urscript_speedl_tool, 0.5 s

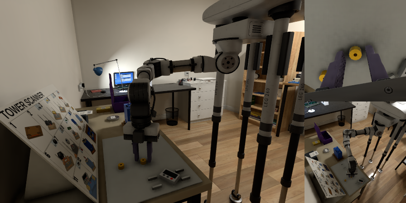R -42 314 469, 0 100 -1, 98 0 -20, 34. Base. Camera 1160, -1 24 97, 100 3 0

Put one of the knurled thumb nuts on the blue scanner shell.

speedl(in_tool([0.000, 0.000, 0.006, 0.00, 0.00, 0.00]), a=5)
rq_move(255)
set_base([0.000, 0.000, 0.000])
